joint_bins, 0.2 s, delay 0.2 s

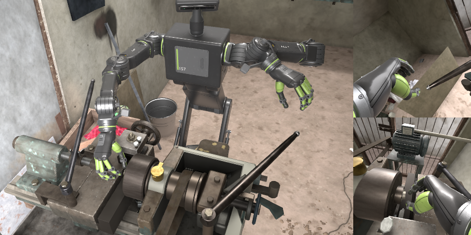R joints 98 7 -91 32 -88 52 -135, 746 -43 1106, 6 46 -88, 99 -17 -2, 26, tips 15 29 124, 21 62 125, 4 78 125, -12 92 122, -27 92 108. L joints 139 65 -108 110 51 -116 81, 441 468 1274, 18 38 -91, -40 -81 -42, 47, tips 15 -16 124, 21 -77 125, 3 -78 125, -12 -79 122, -27 -80 109. Torso joints 438. Camera 1326 412 1940, -70 -29 -66, -35 94 -4

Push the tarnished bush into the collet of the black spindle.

128 125 128 125 128 128 127 71 128 128 128 128 128 128 128 128 128 128 128 128 128 128 128 128 128 128 128 128 128 128 124 128 128 128 128 128 128 128 128 128 128 128 128 128 128 128 128
